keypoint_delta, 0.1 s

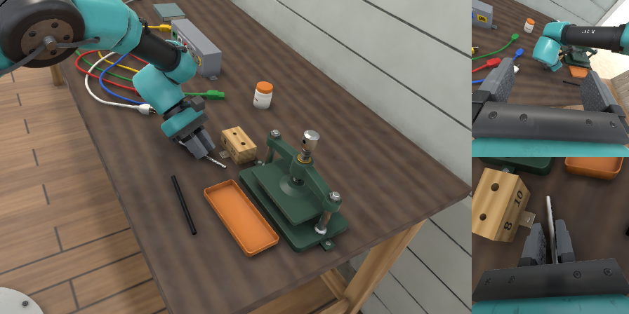R -8 591 663, 65 63 -43, -55 0 -83, 18. L -341 349 725, 96 18 21, 26 -31 -91, 94. Camera 614, 8 67 73, 99 -11 0

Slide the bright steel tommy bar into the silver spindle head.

R500502499491500487510500516
